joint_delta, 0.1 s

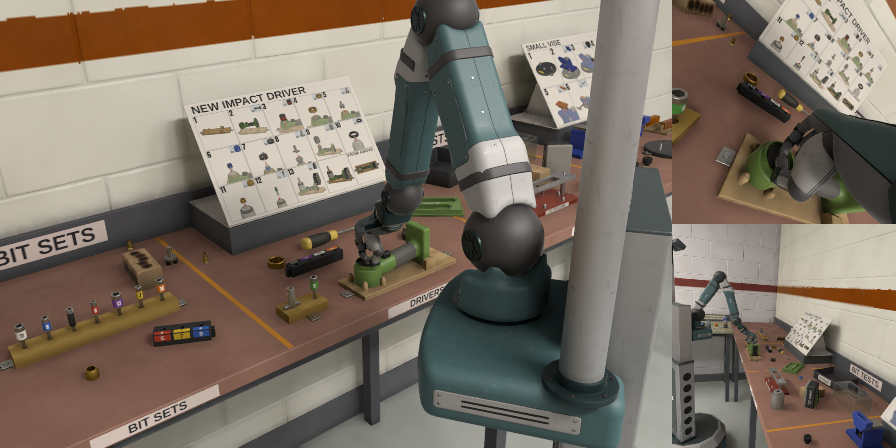R joints 47 24 140 -25 1, 370 -306 56, 6 -5 -100, 67 -74 7, 0, tips 17 36 106, 19 54 108, 7 45 63. Torso joints 755. Base. Camera -27 878 690, 34 -85 -40, -94 -35 -4

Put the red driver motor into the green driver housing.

R500501501497500504t500495501i499504500m500500501 B500500500
